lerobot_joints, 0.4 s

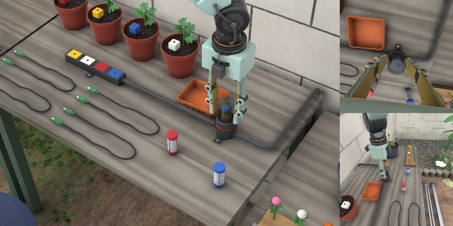R joints -39 54 85 0 41 128, 724 561 98, 0 0 -100, 100 2 0, 65. Torso joints 162. Camera 1289 -446 1254, -43 56 -71, 82 57 -4
{"j1.pos": -39.0, "j2.pos": 53.6, "j3.pos": 85.3, "j4.pos": -0.2, "j5.pos": 41.1, "j6.pos": 128.3, "grip.pos": 37, "t1.pos": 162.4}

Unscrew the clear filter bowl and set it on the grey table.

{"j1.pos": -39.0, "j2.pos": 53.5, "j3.pos": 85.3, "j4.pos": -0.3, "j5.pos": 41.1, "j6.pos": 128.4, "grip.pos": 7, "t1.pos": 162.4}
